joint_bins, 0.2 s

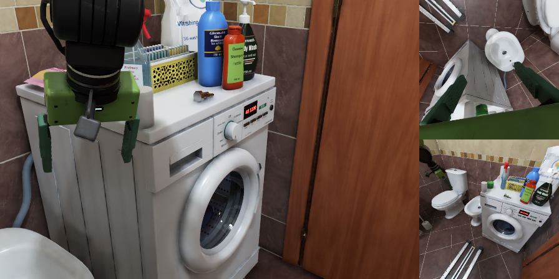R joints -20 56 113 -124 14 -10, 836 227 930, 36 -8 -93, 44 89 10, 104. Torso joints 866. Camera 396 514 1188, 54 -73 -42, -80 -60 1

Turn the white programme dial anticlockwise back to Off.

129 129 129 134 123 139 255 128
